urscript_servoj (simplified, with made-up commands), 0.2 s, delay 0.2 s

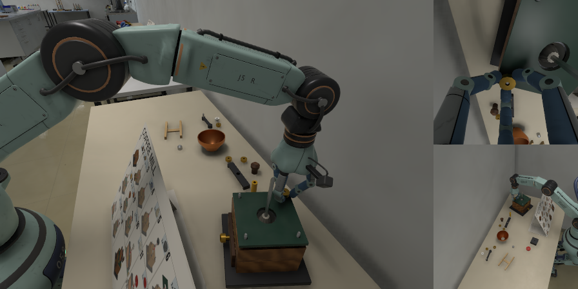R joints 16 43 54 3 73 -164, 606 -175 904, 0 0 -100, -84 54 0, 22, tips 0 -16 147, 18 10 147, -18 11 147. Torso joints 186. Base. Camera 316 -457 1303, 30 76 -57, 93 -37 -1
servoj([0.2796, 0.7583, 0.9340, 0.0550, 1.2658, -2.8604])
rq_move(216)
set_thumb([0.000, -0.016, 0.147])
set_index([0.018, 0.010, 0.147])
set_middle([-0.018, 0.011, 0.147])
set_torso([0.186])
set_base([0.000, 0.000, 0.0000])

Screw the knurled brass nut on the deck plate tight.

servoj([0.2841, 0.7638, 0.9237, 0.0578, 1.2746, -2.0244])
rq_move(247)
set_thumb([0.000, -0.006, 0.141])
set_index([0.003, 0.002, 0.140])
set_middle([-0.004, 0.002, 0.139])
set_base([0.000, 0.000, 0.0001])
